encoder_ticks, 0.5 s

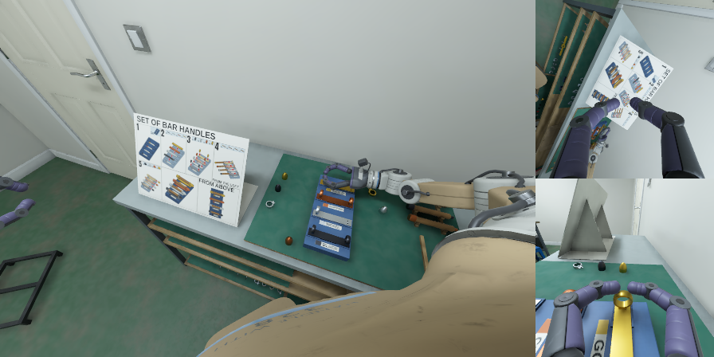R joints 15 63 -57 61 18 54 153, 434 -427 884, 71 68 -20, 69 -72 0, 8, tips 0 -14 130, 0 11 131. L joints 121 71 -108 119 -46 7 -46, 462 271 1130, 55 -51 -67, 77 0 64, 14, tips 0 16 146, 0 -15 147. Torso joints 544. Base. Head -26 49. Camera 88 -35 1411, 59 -29 -75, -44 -90 0
2221,2765,1399,2747,2256,2658,3788,8,0,-14,130,0,11,131,3421,2855,822,3401,1521,2122,1520,14,0,16,146,0,-15,147,544,0,0,2048,1754,2602

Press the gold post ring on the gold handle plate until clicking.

2227,2741,1398,2708,2251,2678,3779,0,0,-3,123,0,-7,120,3421,2853,822,3400,1522,2122,1520,14,0,16,146,0,-15,147,544,0,0,2048,1754,2602
